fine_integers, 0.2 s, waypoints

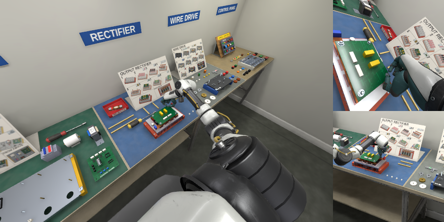R 505 -449 84, 6 4 -100, 83 56 7, 6, tips 18 32 106, 18 62 108, 6 44 74, -10 41 65, -22 39 60. Base. Head -40 48. Camera 52 -57 699, 51 -43 -74, -64 -77 0
50548,-44882,8366,14572,27386,1001,614,1777,3181,10644,1778,6237,10776,613,4352,7391,-984,4076,6512,-2165,3917,5951,0,0,0,-6964,8345

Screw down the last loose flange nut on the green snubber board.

50684,-44756,8263,10266,29366,1228,622,1791,3197,10641,1744,6197,10766,602,4365,7414,-991,4051,6524,-2143,3919,5954,-2,-1,1,-6966,8347
